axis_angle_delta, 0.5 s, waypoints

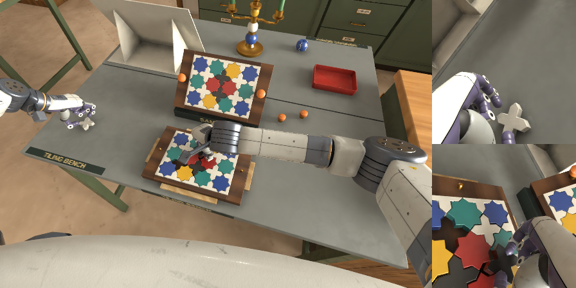R 465 105 34, 0 0 -100, 77 63 0, 15, tips 17 26 107, 17 67 108, 6 45 63, -10 43 56, -22 42 51. L 535 560 19, 0 0 -100, -84 55 0, 21, tips 16 -22 107, 17 -72 108, 6 -43 74, -10 -40 66, -21 -39 59. Head 8 57. Camera 119 10 630, 53 8 -84, 15 -99 0

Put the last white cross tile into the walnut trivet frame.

right position: 0.0 0.0 -1.0; gripper: 0.0; thumb: 0.0 0.7 -0.3; index: 0.1 -0.8 -0.3; middle: 0.0 0.0 0.0; ring: 0.0 0.0 0.0; little: 0.0 0.0 0.0
left position: -0.1 -0.1 -1.6; thumb: 0.0 0.0 0.0; index: 0.0 0.0 0.0; middle: 0.0 0.0 -0.1; ring: 0.0 0.0 0.0; little: 0.0 0.0 0.0
